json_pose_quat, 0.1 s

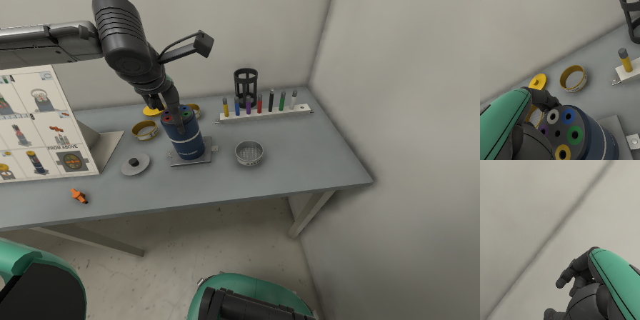R 481 -95 686, 58 0 -82, 82 -1 58, 17, tips 15 24 124, 15 70 126, 6 43 74, -10 40 66, -22 39 60. L 486 264 133, -1 1 -100, -82 -57 0, 80, tips 15 0 124, 24 -96 125, 6 -95 125, -10 -40 59, -21 -39 54. Base. Head 13 38. Camera 189 19 384, 60 18 -78, 22 -97 -5
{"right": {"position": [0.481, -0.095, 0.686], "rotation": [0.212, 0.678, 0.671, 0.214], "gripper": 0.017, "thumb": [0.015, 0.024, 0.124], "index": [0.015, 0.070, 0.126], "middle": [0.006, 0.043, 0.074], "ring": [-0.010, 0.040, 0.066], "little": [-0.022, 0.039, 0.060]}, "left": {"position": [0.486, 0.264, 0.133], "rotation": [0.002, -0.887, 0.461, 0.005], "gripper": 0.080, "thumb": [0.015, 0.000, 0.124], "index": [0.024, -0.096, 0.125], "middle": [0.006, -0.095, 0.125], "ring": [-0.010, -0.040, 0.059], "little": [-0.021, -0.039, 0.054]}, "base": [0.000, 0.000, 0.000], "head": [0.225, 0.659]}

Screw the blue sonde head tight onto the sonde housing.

{"right": {"gripper": 0.018, "index": [0.015, 0.070, 0.125], "little": [-0.021, 0.039, 0.060]}, "left": {"position": [0.486, 0.264, 0.132], "rotation": [0.002, -0.844, 0.537, 0.005], "gripper": 0.065, "thumb": [0.016, -0.021, 0.124], "index": [0.023, -0.084, 0.126], "middle": [0.006, -0.085, 0.125], "ring": [-0.010, -0.040, 0.058], "little": [-0.021, -0.040, 0.053]}}
